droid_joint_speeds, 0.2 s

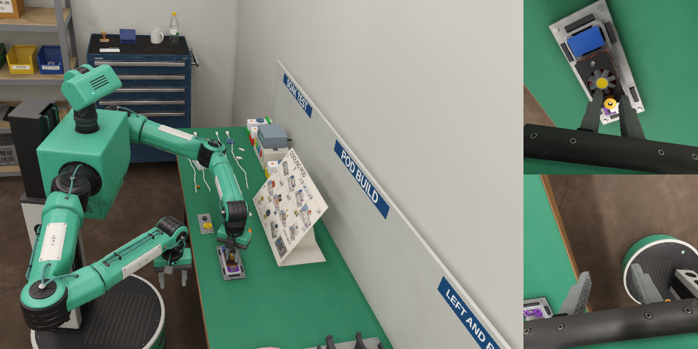R joints 76 80 -78 133 87 -90 -51, 402 -362 112, 1 0 -100, -97 -24 -1, 55. L joints 80 -6 -87 69 -102 90 146, 580 -165 53, 1 0 -100, 95 -32 0, 23. Torso joints 577. Base. Camera 587 -1340 1167, 5 84 -54, 100 1 10

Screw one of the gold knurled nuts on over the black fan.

[0.00, 0.00, 0.00, 0.00, 0.00, 0.00, 0.00, 0.50, 0.00, 0.00, 0.00, 0.00, 0.01, 0.01, 0.01, 0.89, 0.000, 0.000, 0.000, 0.00]
